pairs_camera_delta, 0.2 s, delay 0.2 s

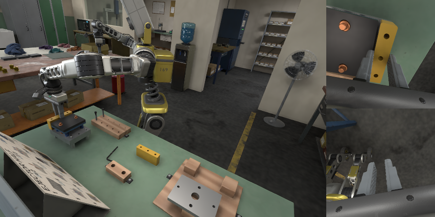R -483 -412 1303, -9 88 47, -36 -47 81, 17. L -514 30 848, -9 88 47, -86 -30 40, 26. Base. Camera 590, 9 -88 -47

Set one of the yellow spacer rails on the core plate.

R: position x=+0 y=+0 z=+0 | L: position x=+1 y=+4 z=+2 rotation rx=+0.0 ry=+0.1 rz=-0.1 grip=-25 | base forward=+0 left=+0 turn_left=+0.0
